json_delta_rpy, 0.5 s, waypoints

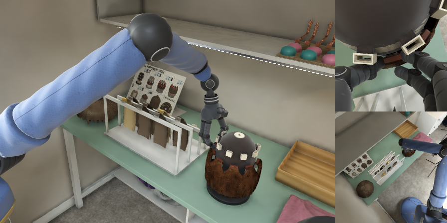R 485 -920 204, -20 -21 -96, -61 79 -4, 19, tips 0 -22 176, 15 24 178, -15 17 176. Base. Camera -482 -799 850, 88 9 -47, 12 -99 5

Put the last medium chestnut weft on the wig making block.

{"arm": {"position": {"x": -0.4, "y": 0.5, "z": -1.9}, "rotation": {"roll": 0.0, "pitch": 0.0, "yaw": 0.1}, "grip": 0.03, "thumb": {"thumb_x": 0.0, "thumb_y": 1.3, "thumb_z": -0.5}, "index": {"index_x": 0.0, "index_y": -2.7, "index_z": -1.1}, "middle": {"middle_x": 0.0, "middle_y": -1.0, "middle_z": 0.0}}}
